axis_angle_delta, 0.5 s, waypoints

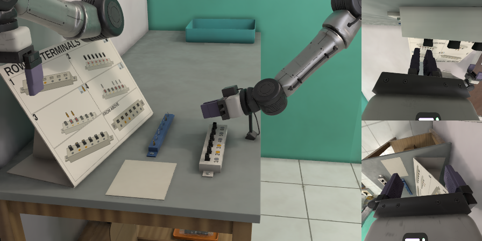R 506 -245 265, 0 0 -100, 0 -100 0, 94. L 133 80 70, -17 -93 -32, 97 -22 13, 12. Camera 1155 193 519, -89 -16 -42, -17 99 -2

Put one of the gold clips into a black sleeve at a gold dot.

right position: 0.0 0.0 0.0
left position: -1.7 -5.2 -0.1; rotation: 0.47 -0.56 -0.68 40.8
